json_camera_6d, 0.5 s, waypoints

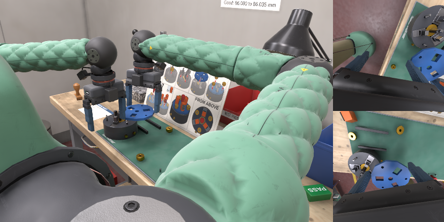R -82 -18 951, -6 95 31, 86 20 -46, 104. L -181 30 848, 0 91 41, 70 -29 65, 104. Camera 508, 0 -91 -41
{"right": {"position": [-0.082, -0.018, 0.951], "rotation": [0.500, -0.246, 0.830, 0.864, 0.204, -0.460], "gripper": 0.104}, "left": {"position": [-0.181, 0.030, 0.848], "rotation": [-0.715, -0.285, 0.639, 0.699, -0.288, 0.654], "gripper": 0.104}}

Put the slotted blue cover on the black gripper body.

{"right": {"position": [-0.146, -0.039, 1.003], "rotation": [0.546, -0.232, 0.805, 0.835, 0.224, -0.503], "gripper": 0.094}, "left": {"position": [-0.248, 0.005, 0.908], "rotation": [-0.677, -0.305, 0.670, 0.736, -0.286, 0.614], "gripper": 0.105}}
